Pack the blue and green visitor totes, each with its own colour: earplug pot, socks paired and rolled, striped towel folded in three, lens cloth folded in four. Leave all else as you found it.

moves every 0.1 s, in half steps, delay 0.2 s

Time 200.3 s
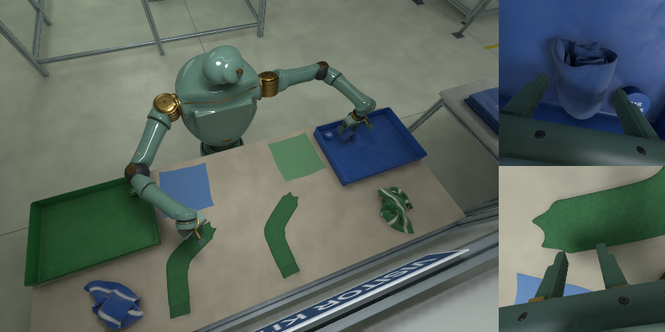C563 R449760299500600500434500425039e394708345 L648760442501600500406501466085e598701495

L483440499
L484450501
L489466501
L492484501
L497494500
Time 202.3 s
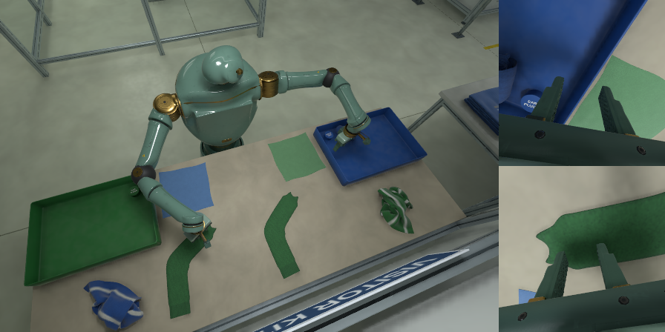C563 R454767298500600500434500425039e399712345 L621745402501600500420501440047e605694474

R501510498 L440504421499484502497
R500510500 L444506429499484502500
R502512501 L448506437498486499500
R502516501 L453508446498486499500
R500514500 L459510456500488500500
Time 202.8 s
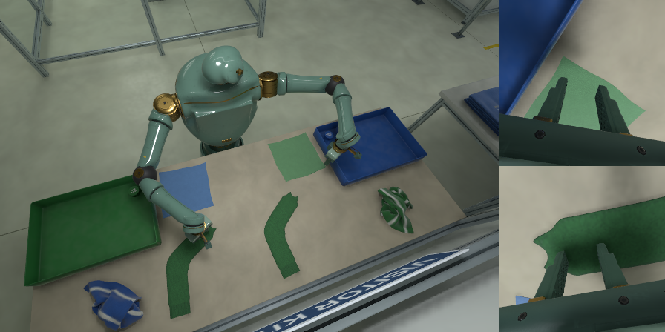C563 R455770298500600500434500425039e399713345 L606746382500600500429500430038e605689456

R499510502 L469508468499490502500
R500506500 L477506480499494502500
R499504502500500500497 L489502491
hold
hold
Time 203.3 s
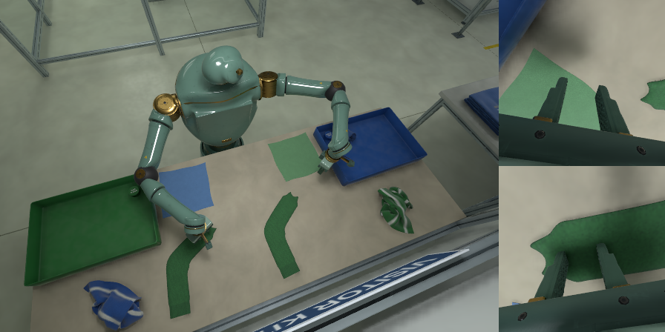C563 R455773298500600500434500425037e400715345 L597748373500600500435500424038e604688446

hold
hold
hold
R499502502500500500496
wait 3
R499502502500502500495
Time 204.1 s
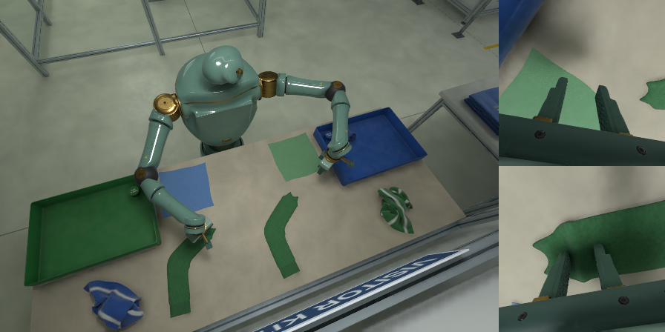C563 R455773298500600500434500425032e400715345 L597749373500600500435500424038e604688445

hold
R500502500500500500497
hold
hold
hold
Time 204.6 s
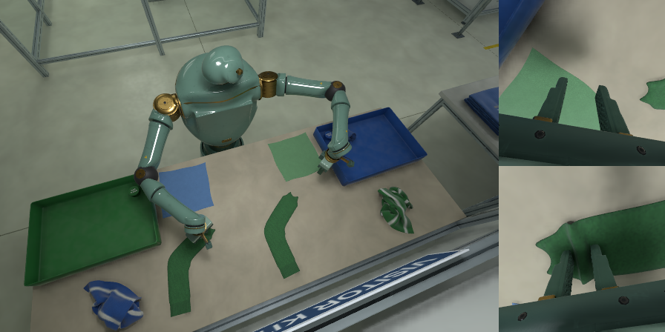C563 R455773298500600500434500425024e400715345 L597748373500600500435500424038e604688445

R499502502500500500495
hold
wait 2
R499502502502500501495
hold
R499502502500500500497
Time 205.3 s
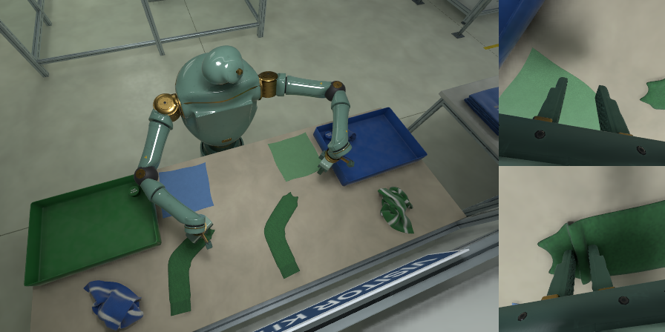C563 R455773298500600499434500425019e400715345 L597748373500600500435500424038e604688445

hold
hold
hold
R500502500500500500497
hold
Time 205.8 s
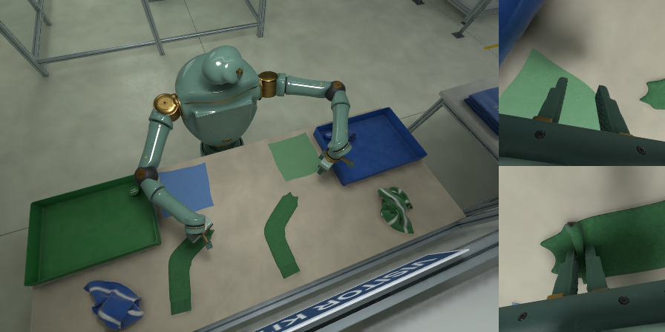C563 R455773298500600500434500425011e400715345 L597748373500600500435500424038e604688445

hold
hold
R499502502500500500497
hold
hold
hold
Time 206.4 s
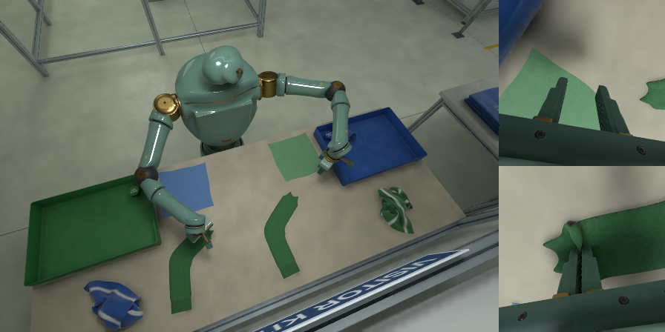C563 R455773298500600499434500425003e400715345 L597748373500600500435500424038e604688445

hold
R499502502500500500504
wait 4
R500498503
R503496502
R510490507501502498500
R516486512
R525486519500504500500
R536490528502506501500
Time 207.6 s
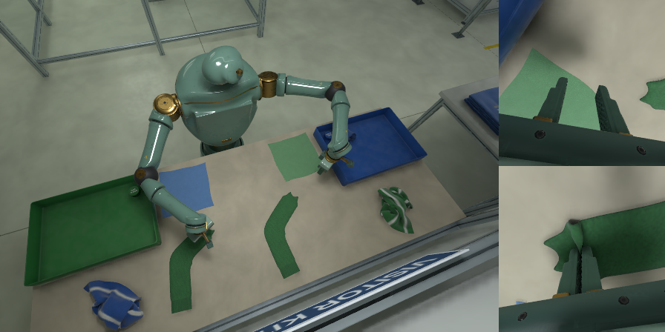C563 R456772299501600500433500426003e400715345 L597749373500600500435500424038e604688445

R548494537502508501500
R554496541500508500500
R554496544500510500500
R557496544500510500500
R557498544500510500500
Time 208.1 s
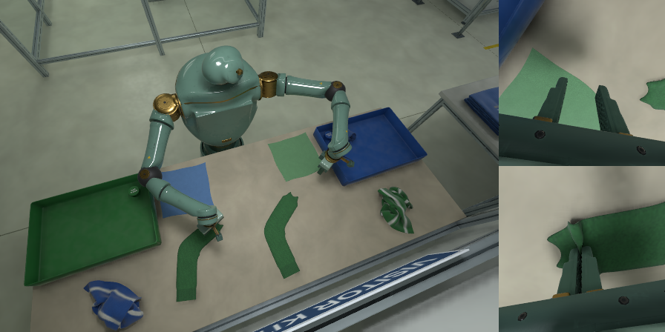C563 R467770307500600500429500430003e405714344 L597749373500600500435500424038e604688445

R557500544500510500500
R557498544501510498500
R556498543501510498500
R556498545500512500500
R556498545500512500500
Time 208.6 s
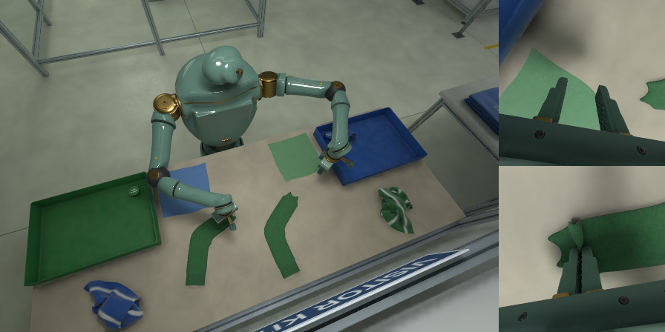C563 R482770318500600500423500437003e413713343 L597748373500600500435500424038e604688445

R557498544500510500500
R557498544500510500500
R556498545500510500500
R553498546500510497500
R546498548
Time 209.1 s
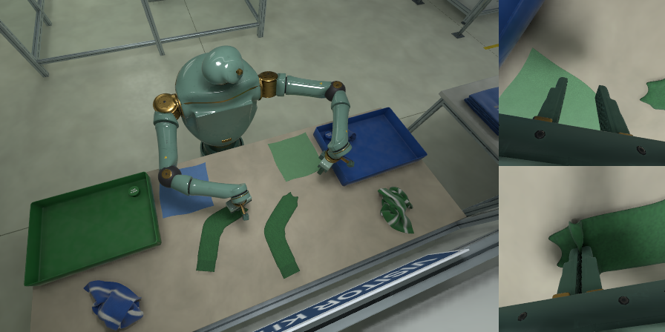C563 R497770330499600500417500444003e425712344 L597749373500600500435500424038e604688445

R534498551
R519498557500494500500
R504498564500490500500
R493500568502486501500
R489500570502482501500
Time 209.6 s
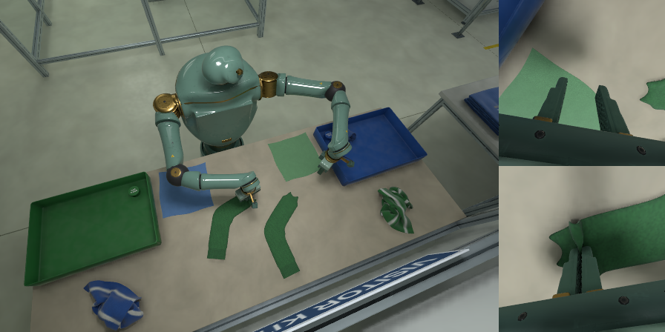C563 R506770343501600500416500445003e433711345 L597749373500600500435500424038e604688445

R486500570502482501500e496506502
R486498570500482500500e499508502
R485498572500482500500
R486500570500482500500
R492500567502484501500 L500498500
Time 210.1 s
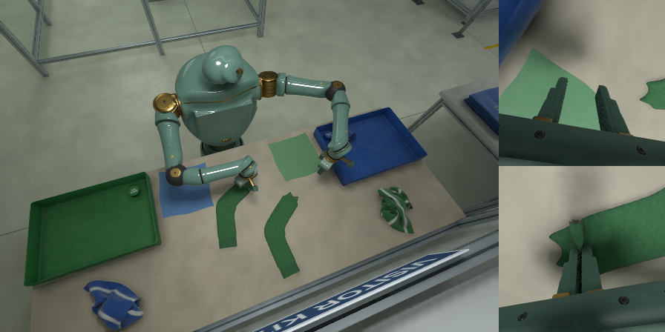C563 R503770361501600500426500433003e432712346 L597749373500600500435500424038e604688445

R498500562502488501500
R507500553
R517502546
R526502538500504500500
R533504533500508500500e541506516
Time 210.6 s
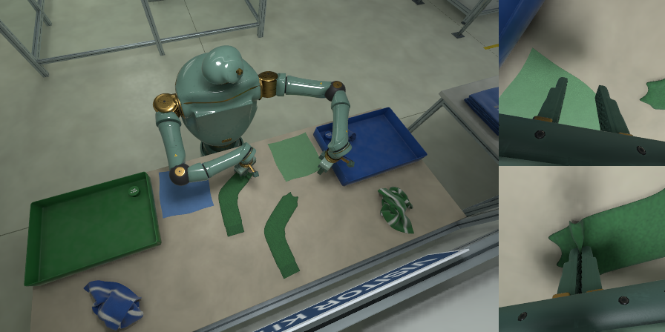C563 R503770377500600500433500426003e436712346 L597748373500600500435500424038e604688445

R537504531500510500500e541508519
R537504531501510498500
R532502527500510497500
R527502524498510499500
R522502517
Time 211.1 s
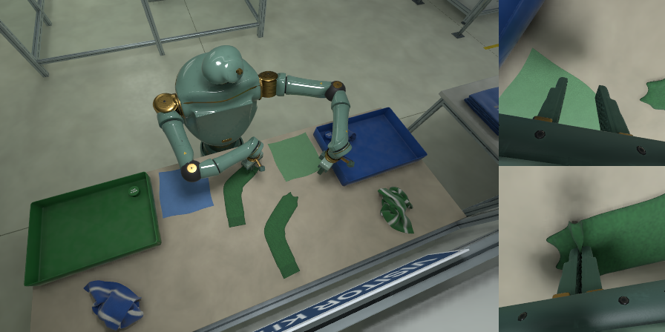C563 R511771385500600500427500431003e447712351 L597749373500600500435500424038e604688445

R516502512500504500500
R508500506
hold
R499498502
hold
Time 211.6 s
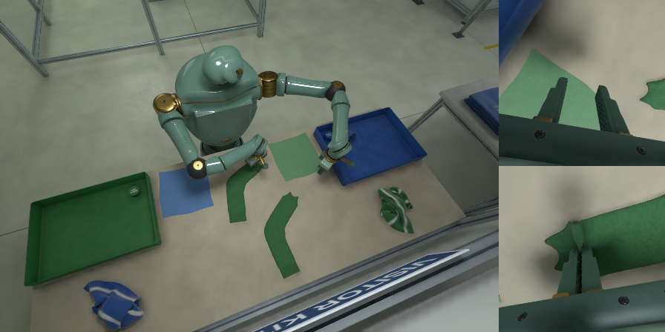C563 R516772388500600500424500435003e453712354 L597748373500600500435500424038e604688445

R499500502500500500490
R500504500
R500506500500500500515
R500506503500500500505
R502502504500500500495
R504500505
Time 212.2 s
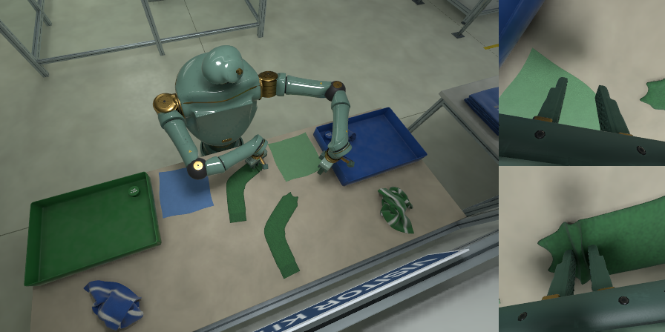C563 R516773388500600500424500434018e453713354 L597749373500600500435500424038e604688445

R504500505500500500513
R505500506
R506500505500500500507
R506500505
R504500505500500500506
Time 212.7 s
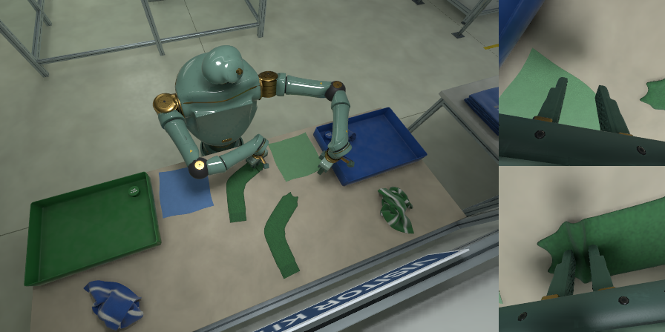C563 R517773390500600500424500435026e454713355 L597748373500600500435500424038e604688445

R504498505
R504498505500500500504
R504500505
R502500504
hold
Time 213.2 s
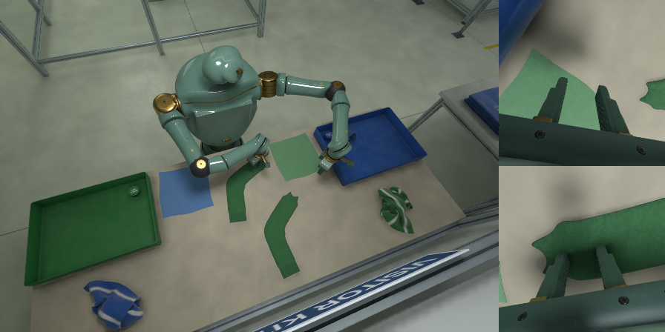C563 R518773391500600500424500435036e455713356 L597749373500600500435500424038e604688445

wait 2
R500490500
R500480500
R500464500
R497452500500498500500e498472493 L497500498
R489444491500492500500 L489500491500498500500
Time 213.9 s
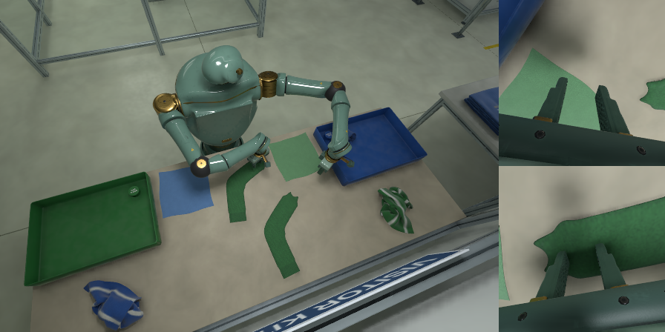C563 R519771391500600500424500435036e456711356 L597749373500600500435500424038e604688445

R480444480500486500500 L479504481500496500500
R470446467500480500500 L468506470500494500500
R460452460500474500500 L459508461500494500500
R454456455500470500500 L454508457498494499500
R453456453500468500500e444486475 L451508455498492499500
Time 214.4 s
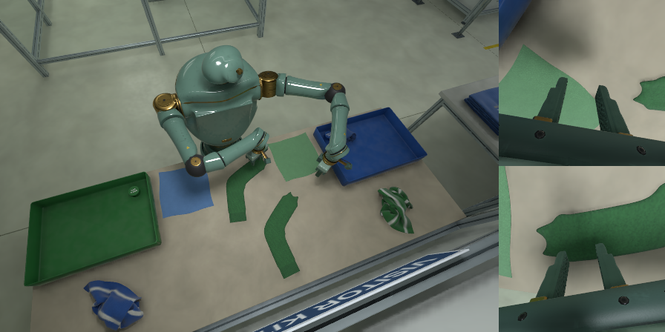C563 R515758387500600500431500428036e452703352 L594750369500600500437500422038e602688441

R452456451500468503500e444488477 L451510455500492500500
R452456451500468503500 L451510455500492500500
R457458451500468500500 L453510456500494500500
R461462455500468500500 L455508460500494500500
R466468459499468502500 L456510466
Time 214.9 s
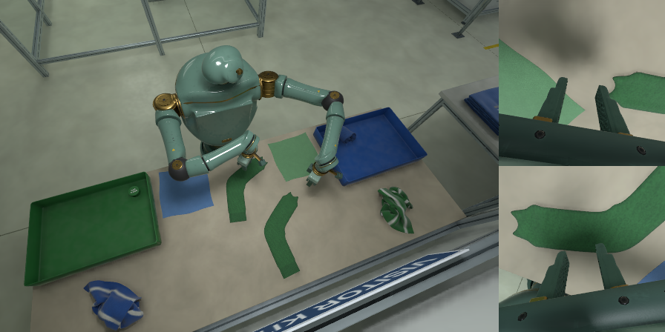C563 R503746375500600500453500412036e437698345 L581752357500600500443500418038e597687428

R472472461499468502500 L459512471
R478478463499468502500 L461512475
R482480464500468500500 L460512477
R484482465500468500500e484510498 L459512478
R483482467500468500504 L461512478
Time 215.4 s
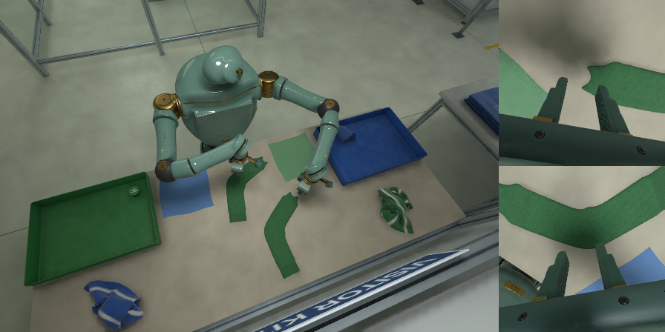C563 R495738364500600500481500402036e427696343 L571755348500600501445501417038e591688417

R483482467500468500500 L463512479
R483482467500468500500 L463512479
R484482468499470502497 L465512480
R486484472499474502500 L468510483e477498477
R490488480500480500500 L477508487
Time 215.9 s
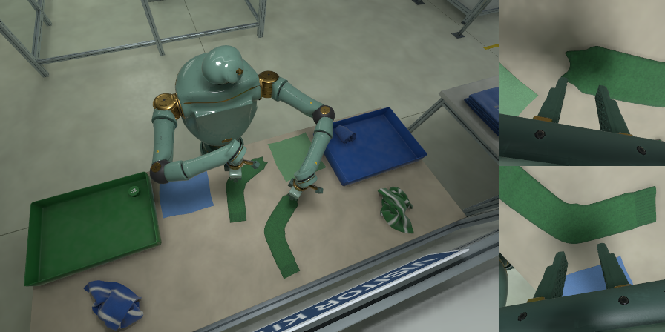C563 R491734354501600501510501401040e422698342 L560759342500600500445500417038e585690409

R493492487500488500500 L485502491
R496496495498494499500 L491502498
hold
hold
R499498502 L500498500500498500500
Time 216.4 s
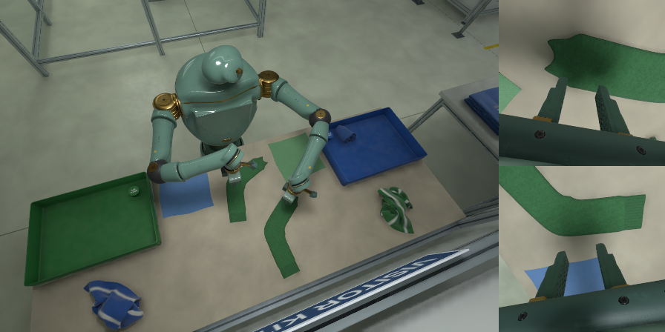C563 R489731349500600500526500403037e420698342 L555761339500600500445500417038e581690405

hold
hold
L506510502
L512520501498500499503
L520532500
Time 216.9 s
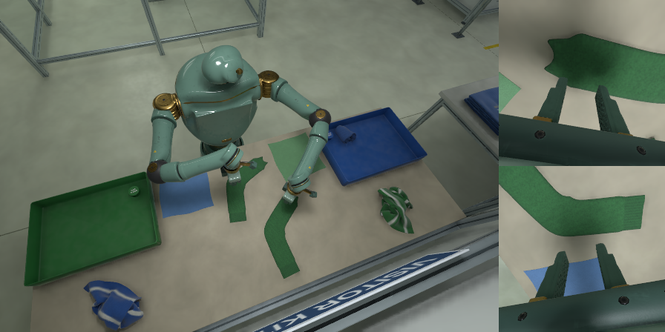C563 R488731349501600500526500403037e420698342 L555761339500600500446500416038e581690405

L520538500500500500496
L514534501
L507526500
L503520500
L499518502
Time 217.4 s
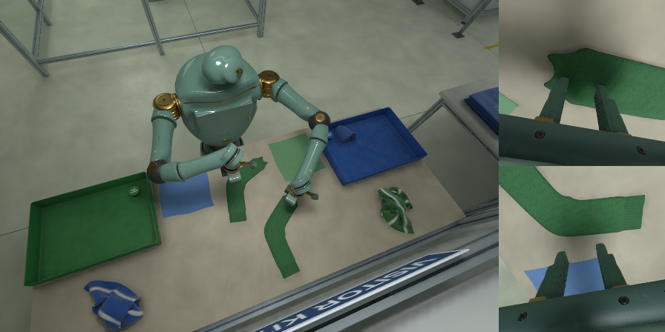C563 R489731349500600500526500403037e420698342 L559769339500600500445500416035e582695406

L499514502
L500508500
L500504500
hold
hold
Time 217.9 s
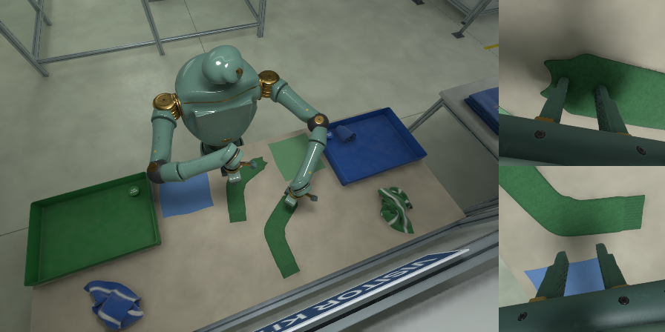C563 R488731349500600500526500403037e420698342 L559773339500600500445500416035e581698405

L499500502500500500495
hold
hold
L500500500500500500497
hold
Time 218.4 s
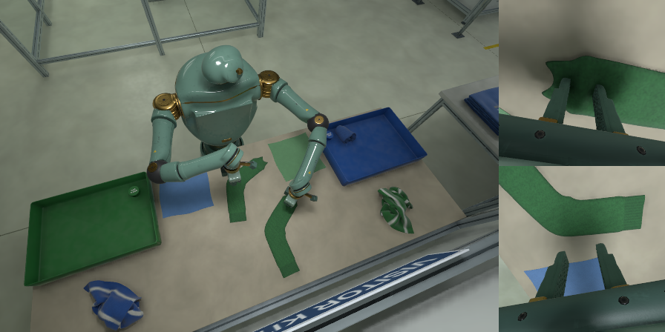C563 R488731349501600500526500403037e420698342 L559773339500600500445500416030e581698405

hold
L502500501500500500496
hold
L499500502500500500495
L499500502
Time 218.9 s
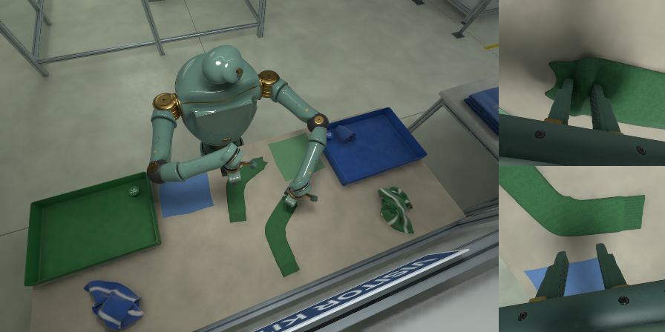C563 R488731349501600500526500403037e420698342 L559773339500600500445500416023e581698405

L499500502500500500497
hold
L500500500500500500496
hold
hold
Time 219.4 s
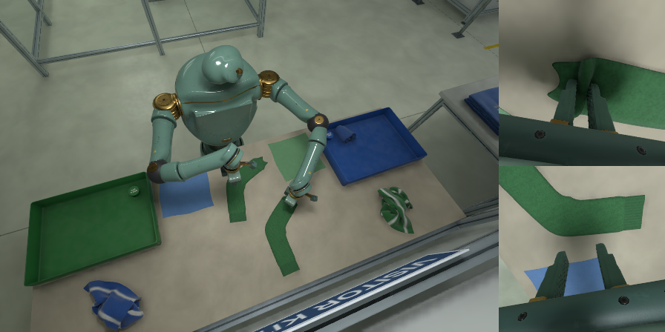C563 R488731349501600500526500403037e420698342 L559773339500600500445500416012e581698405

L499500502500500500497
L500500500500500500497
L502500501500500500497
hold
hold
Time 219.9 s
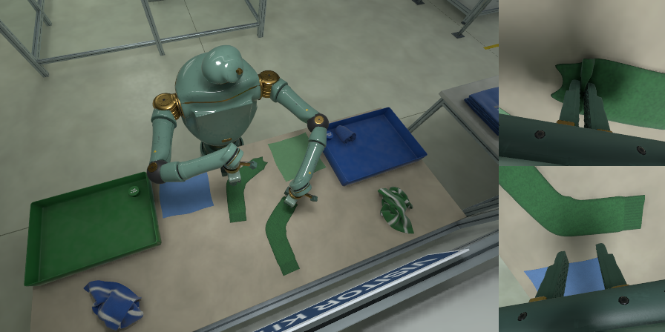C563 R488731349501600500526500403037e420698342 L559773339500600500445500416005e581698405

hold
L499500502500500500497
hold
hold
R494500498 L497494500500500500504
R486502492 L496488499
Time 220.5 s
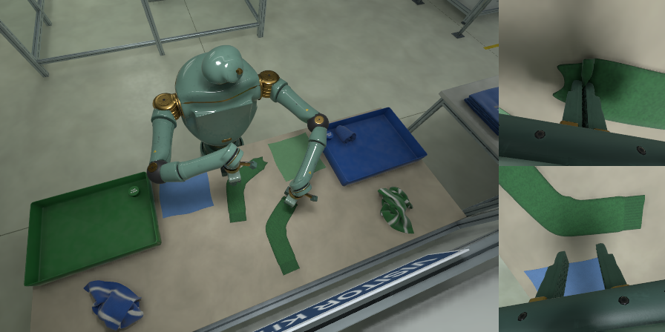C563 R488731349501600500526500403037e420698342 L559773339500600500445500416003e581698405

R477506485 L492478497
R469510478 L488468496
R462512471 L483458499
R458512466 L477452500
R461512462e459498501 L473448502
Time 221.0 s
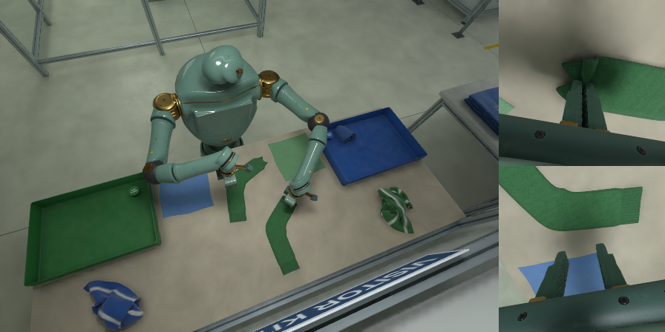C563 R483733346501600500526500403037e415699342 L557769338500600500445500416003e581696405

R463512459 L469444504
R466512456 L468442506
R469512456 L467440507
R470512457 L465442509
R473512459 L463444512
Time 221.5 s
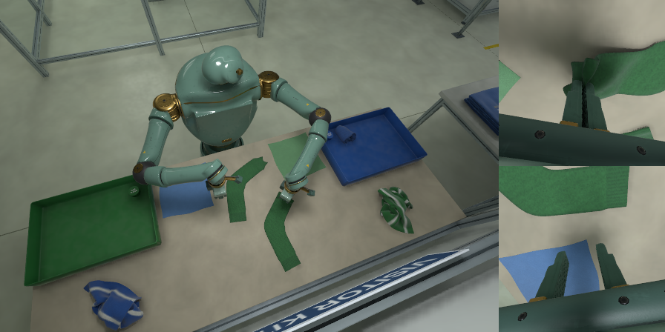C563 R474736335501600500526500403037e405701342 L550755339500600500445500416003e580688405

R481512465 L463452519
R492512471 L462458526500502500500
R503510480 L462466536500504500500
R511510486 L459470544
R517510488 L458474548502504501500
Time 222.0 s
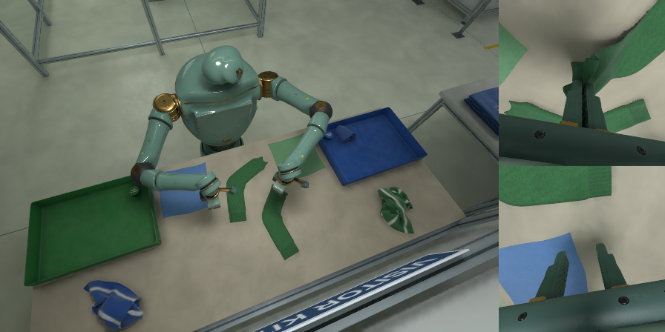C563 R469739325500600500526500403037e402705343 L541742343501600499445500417003e578679405

R519510489 L458476548
R519510489 L458478548502504501500
R520512493e526516499 L458478551502504501500
R527514498500498500500e533518500 L461482551500506500500
R536516502 L465486552500506500500
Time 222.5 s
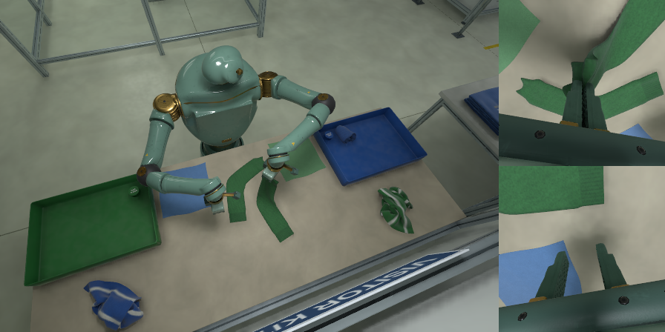C563 R474742322500600500526500403037e407707343 L530736356500600500442500419003e579672409

R547516511 L467492553502508501500
R553518516498498499500 L469496557502510501500
R558518519500496500500 L471498558501510498500
R558520519 L471498558501510498500
R560520521498498499500 L471500558502512501500
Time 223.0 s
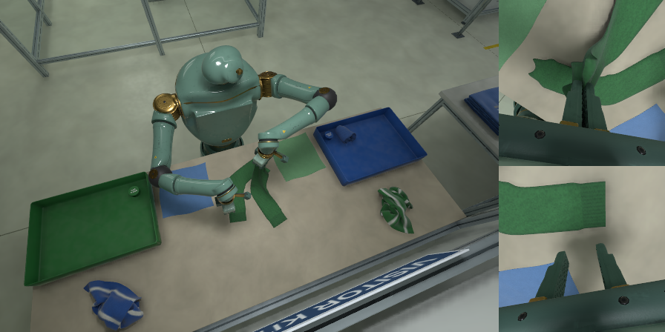C563 R485747324500600500527500404037e416710343 L521734370500600499436500423003e580667411

R558520519498496499503 L472500556502512501500
R552516517e550518513 L474498551500510500500
R546514515500498500496 L477498543500508500500
R533510513 L483500532
R521506509498498499500 L489500521502504501500
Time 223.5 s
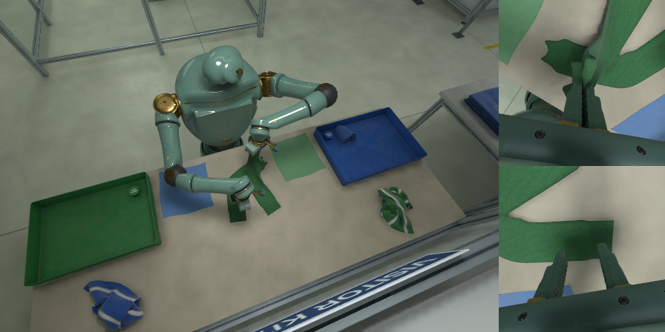C563 R500752328500600501530501405040e431714345 L514733383501600499430500429003e579663413

R509502505 L494500511
hold
R502500501
hold
hold
hold
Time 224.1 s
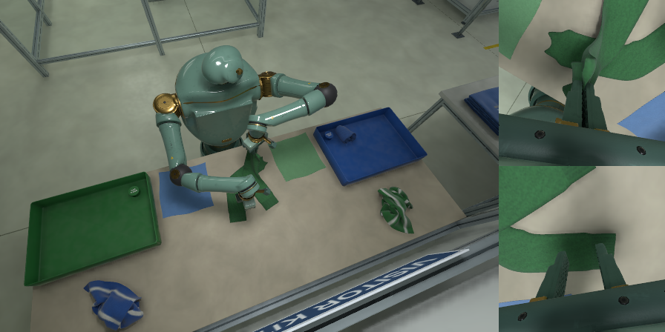C563 R504754330500600500531500405036e435715347 L512734387500600500428500431003e578662413

R514504505500496500500
R529510512500492500500
R548518519500486500500
R563522523500482500500
R569524525500480500500
R570524526498480499500
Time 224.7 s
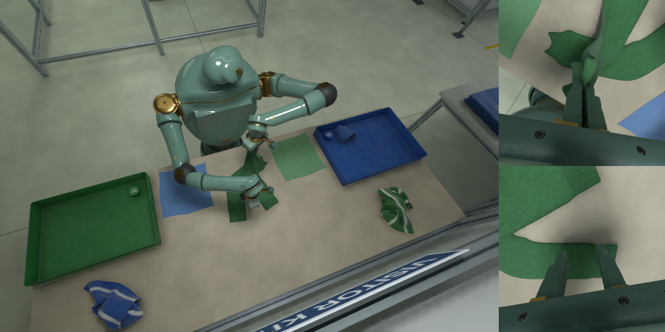C563 R509756332500600500536500407036e441716349 L512734387500600500428500431003e578662413

R569526525498480499500
R566528526498480499500 L499498502
R553532520498486499500
R537534514498490499500
R520534507
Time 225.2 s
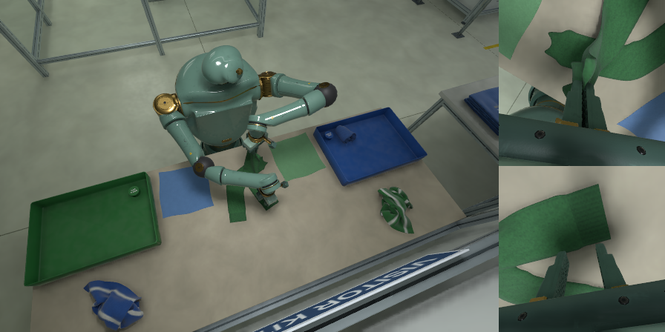C563 R527763338499600501552501415036e459717359 L512734387500600500428500431003e578662413

R510530503
R504526501
R502520501
R499514502
R500508500
